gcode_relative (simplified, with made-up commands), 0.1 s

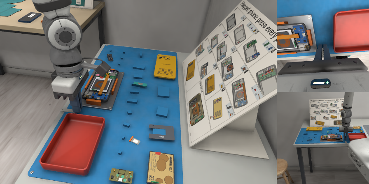R 421 101 20, -1 0 -100, -30 -95 1, 4. Camera 502 -311 407, 17 75 -64, 98 -18 5

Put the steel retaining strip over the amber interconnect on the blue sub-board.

G91 G1 X-11.1 Y3.7 Z0.9 A0.0 B0.0 C-0.2 S20.0
